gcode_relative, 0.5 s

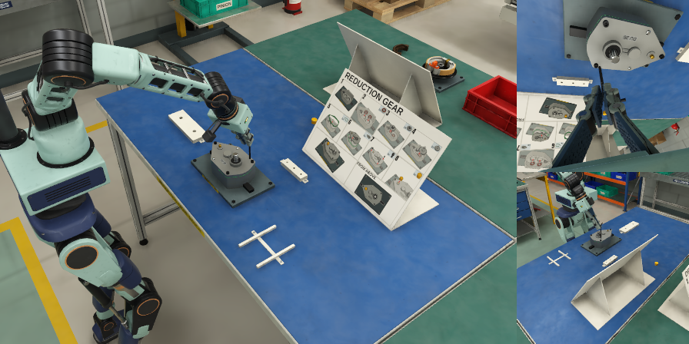R 479 -207 169, 45 22 -87, -45 89 -1, 5. Base. Camera -128 -1152 1057, 42 61 -67, 82 -57 -1

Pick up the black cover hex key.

G91 G1 X4.2 Y-4.4 Z-2.8 A-0.2 B-0.3 C0.0 S0.0
